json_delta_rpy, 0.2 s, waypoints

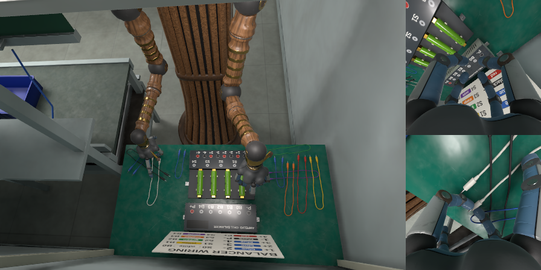R 457 -310 11, 5 0 -100, 5 -100 0, 4, tips 0 -11 162, 128 0 171, 0 13 162, -127 0 171. L 671 270 267, 25 0 -97, 0 100 0, 40, tips 0 30 179, 30 0 178, 0 -30 178, -29 0 178. Base. Camera 927 174 1466, -39 -11 -92, -5 99 -10

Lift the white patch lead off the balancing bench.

{"right": {"position": {"x": -0.4, "y": -0.3, "z": 12.9}, "rotation": {"roll": 0.0, "pitch": 0.1, "yaw": 0.0}, "grip": 0.00, "thumb": {"thumb_x": 0.0, "thumb_y": 11.5, "thumb_z": -8.9}, "index": {"index_x": -8.1, "index_y": 0.0, "index_z": 5.1}, "middle": {"middle_x": 0.0, "middle_y": -18.8, "middle_z": -14.8}, "ring": {"ring_x": 8.0, "ring_y": 0.0, "ring_z": 4.0}}, "left": {"position": {"x": -0.1, "y": 0.3, "z": -0.1}, "grip": 0.21, "thumb": {"thumb_x": 0.0, "thumb_y": -0.2, "thumb_z": -0.1}, "index": {"index_x": 0.3, "index_y": -0.1, "index_z": 0.1}, "middle": {"middle_x": 0.0, "middle_y": -0.3, "middle_z": 0.1}, "ring": {"ring_x": -0.3, "ring_y": -0.1, "ring_z": 0.1}}}
